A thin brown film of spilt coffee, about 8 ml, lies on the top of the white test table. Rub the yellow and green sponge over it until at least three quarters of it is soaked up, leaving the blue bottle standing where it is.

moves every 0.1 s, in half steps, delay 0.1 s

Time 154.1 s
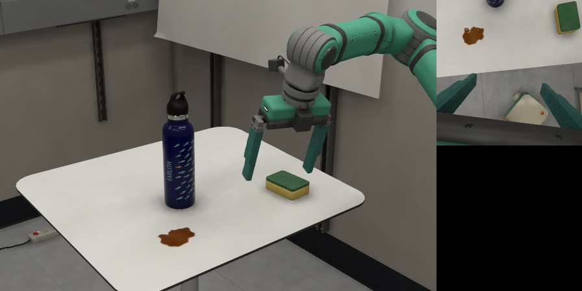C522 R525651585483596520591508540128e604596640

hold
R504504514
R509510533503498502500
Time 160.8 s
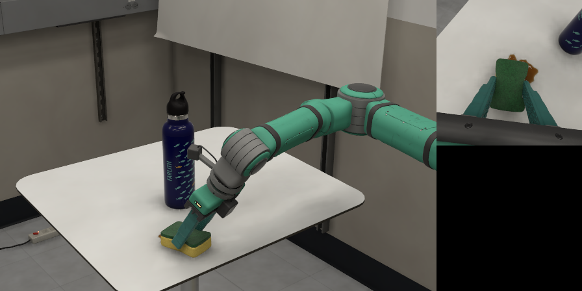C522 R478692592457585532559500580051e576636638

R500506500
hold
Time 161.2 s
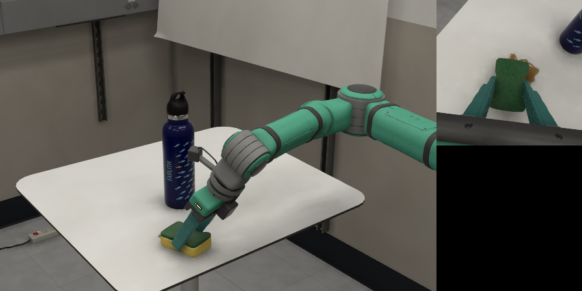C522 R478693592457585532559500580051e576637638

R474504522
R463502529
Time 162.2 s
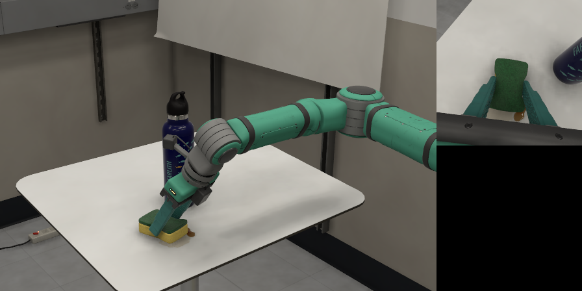C522 R465693608457585531559500581051e576637638

R543504506e537496516
R546504492500500500500
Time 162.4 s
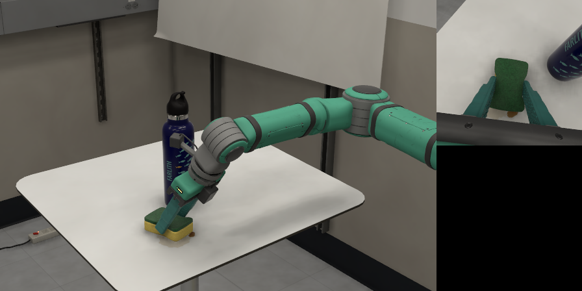C522 R469693609457585531559500581051e579638640

R547502478
R545502470
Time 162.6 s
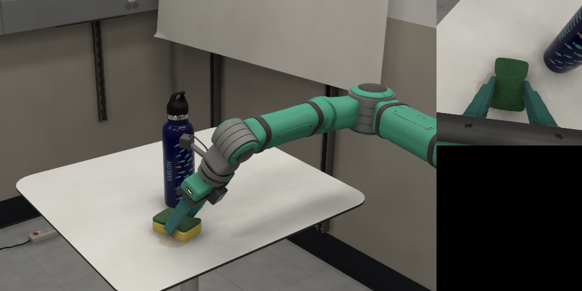C522 R474693608456584532559500581051e583637641

R543502469
R539502472
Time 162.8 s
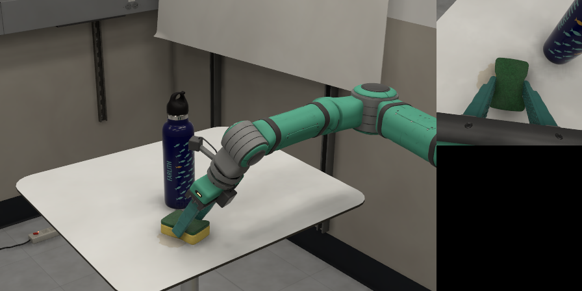C522 R478693604456584532559500581051e585637642

R533504478
R521504487
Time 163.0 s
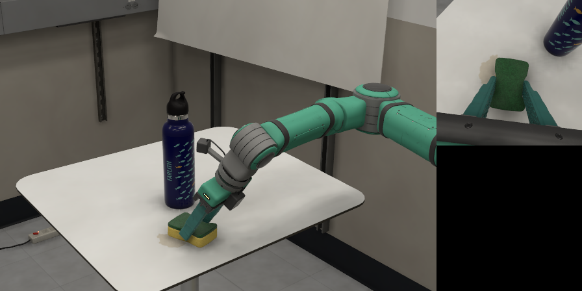C522 R482693601456584532559500581051e586637643

hold
R503502499
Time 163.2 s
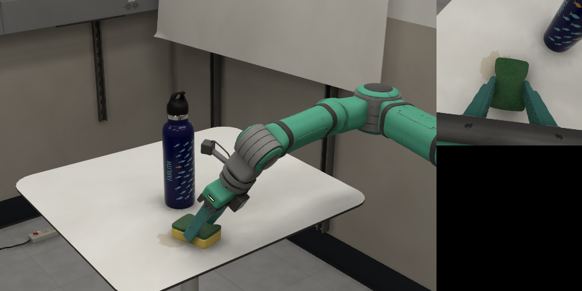C522 R484693600456584532559500581051e586638643

hold
R503500499
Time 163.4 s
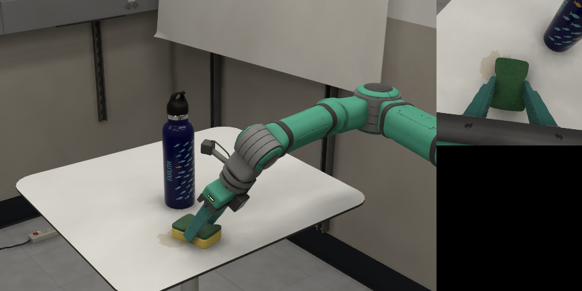C522 R484693600457584532559500581051e586638643

R505484503
R511464509
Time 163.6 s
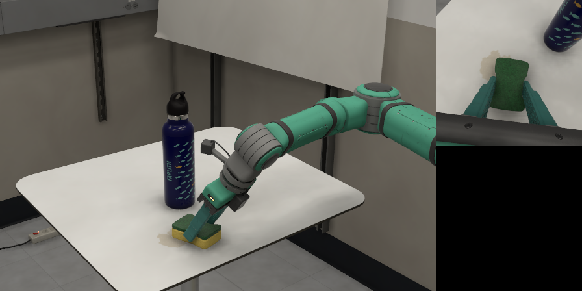C522 R484693600457584532559500581051e586637643

R525450526500502500500
R539446541500504500500
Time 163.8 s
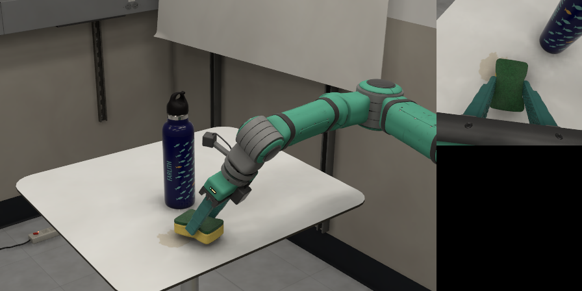C522 R485688602457585532559500580051e587635643

R557452558500506500500
R567460568500508500500
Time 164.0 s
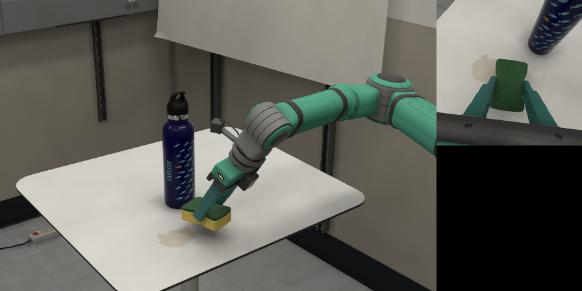C522 R490682607457584533561500579051e593632645

R574472577500510500500e596482518
R576482578499510497500
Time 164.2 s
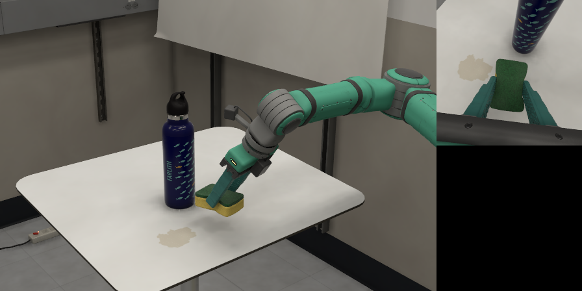C522 R498678615458584534563500577051e603631648

R577488579501510498500
R577496579500510500500
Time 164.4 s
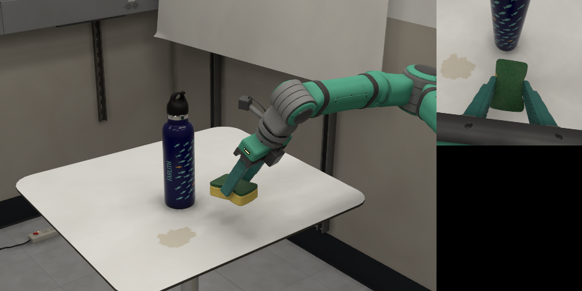C522 R506677623460585535566500575051e614629649

R577502579500510500500
R577506579500510500500
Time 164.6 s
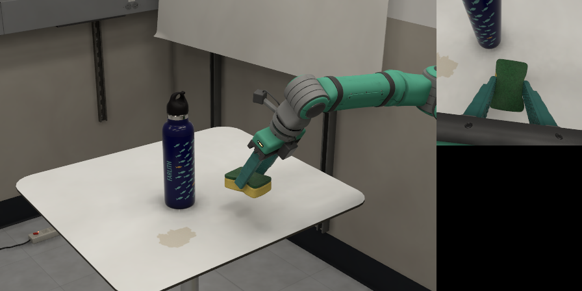C522 R515676632461584537569500573051e625630650

R576514578500510500500
R574522577501510498500
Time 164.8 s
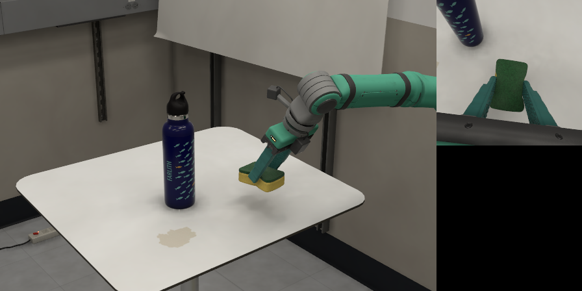C522 R523677641462584538571501570051e636632650

R565534567501508498500
R556544555500506500500
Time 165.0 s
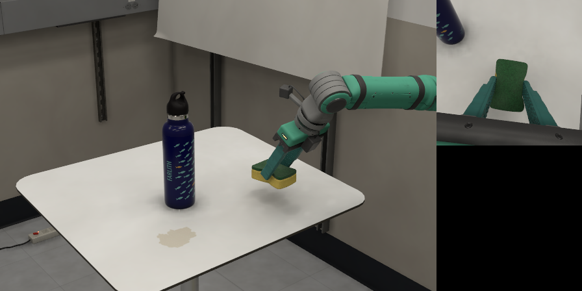C522 R531680649464585539574500568051e646635648

R538548538
R522544522
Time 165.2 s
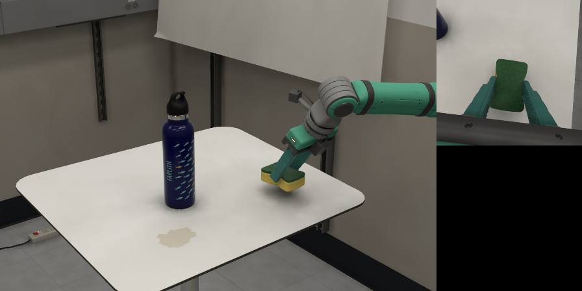C522 R537686654464585540575500566051e654639646

R508532509
R502520504
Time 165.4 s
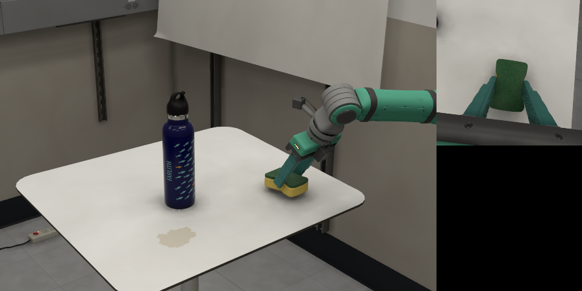C522 R538690656464585540575500566051e658643645

R500510500
hold
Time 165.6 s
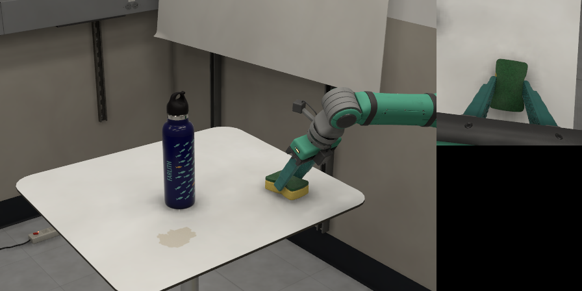C522 R538692656464585540575500566051e658644645

hold
hold
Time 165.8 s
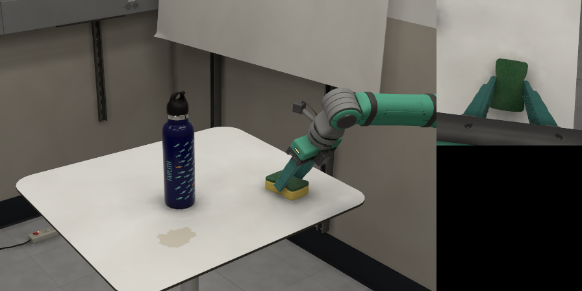C522 R538692656464584540575500566051e658644645

R500500500500500500528
hold
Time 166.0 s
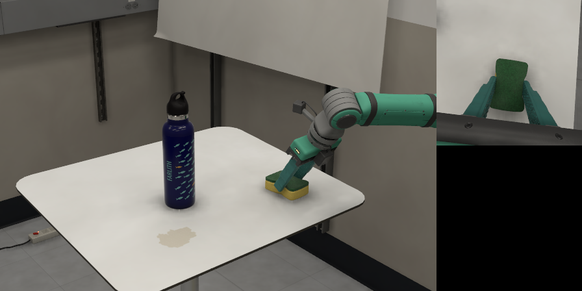C522 R538692656464584540575500566051e658644645

hold
hold
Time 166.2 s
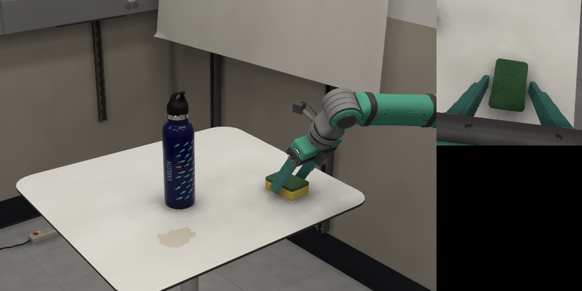C522 R538692656464584540575500566079e658644645

R502490497500500500540
R508472491500500500540
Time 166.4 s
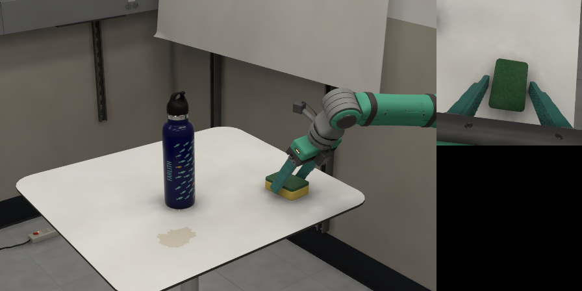C522 R538692656464585540575500566093e658644645

R514448483500500500519e507458499
R519428479
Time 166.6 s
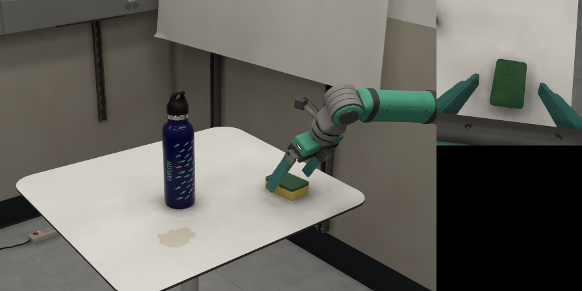C522 R540688655464584540575500566128e659643645

R522414478
R520410477
